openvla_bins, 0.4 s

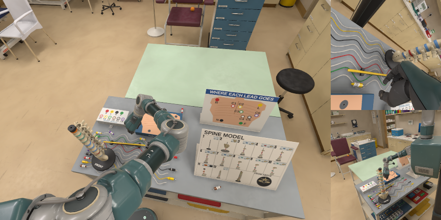R -178 116 977, -11 40 91, -60 70 -38, 8, tips 15 31 124, 15 63 125, 6 44 75, -10 41 66, -21 39 60. Base. Camera 969, -5 -58 -82

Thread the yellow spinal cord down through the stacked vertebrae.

172 162 137 103 108 55 20 128 128 128 128 128 128 128 128 128 128 128 128 128 128 128 128 128 128
